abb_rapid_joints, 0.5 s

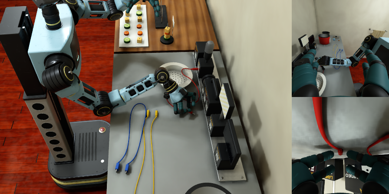R joints 25 -8 -11 88 -40 -80 -43, 624 -237 878, 59 -49 -65, 64 77 1, 24, tips 19 -20 109, 19 20 109, -19 20 109, -19 -20 109. L joints 57 28 -15 99 -61 88 -117, 431 66 1239, -18 -96 -22, -98 16 11, 112, tips 19 66 131, 19 -66 131, -19 -66 131, -19 66 131. Torso joints 673. Base. Camera 332 -1041 1981, 6 63 -77, 99 -10 0
T_ROB_R: MoveAbsJ [24.7,-8.2,-10.7,87.6,-40.5,-79.7,-42.5], vmax, fine, tool0;
T_ROB_R: g_MoveTo 24.0;
T_ROB_R: Set_thumb [18.6,-20.0,108.6];
T_ROB_R: Set_index [18.6,20.1,109.3];
T_ROB_R: Set_middle [-18.6,19.9,108.7];
T_ROB_R: Set_ring [-18.6,-19.8,108.8];
T_ROB_L: MoveAbsJ [57.3,28.2,-15.5,99.2,-61.2,88.3,-117.0], vmax, fine, tool0;
T_ROB_L: g_MoveTo 111.7;
T_ROB_L: Set_thumb [18.6,66.1,131.0];
T_ROB_L: Set_index [18.6,-66.2,131.0];
T_ROB_L: Set_middle [-18.6,-66.2,131.0];
T_ROB_L: Set_ring [-18.6,66.2,131.0];
Set_torso [673.4];
Set_base [0.0,0.0,0.0];

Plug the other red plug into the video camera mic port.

T_ROB_R: MoveAbsJ [24.0,-7.9,-11.0,87.2,-41.0,-78.5,-41.5], vmax, fine, tool0;
T_ROB_R: g_MoveTo 17.5;
T_ROB_R: Set_thumb [18.6,-16.0,109.6];
T_ROB_R: Set_index [18.6,15.1,109.2];
T_ROB_R: Set_middle [-18.6,14.9,109.7];
T_ROB_R: Set_ring [-18.6,-14.8,109.8];
T_ROB_L: MoveAbsJ [57.3,28.1,-15.5,99.2,-61.2,88.3,-117.0], vmax, fine, tool0;
Set_base [0.3,-0.1,0.0];
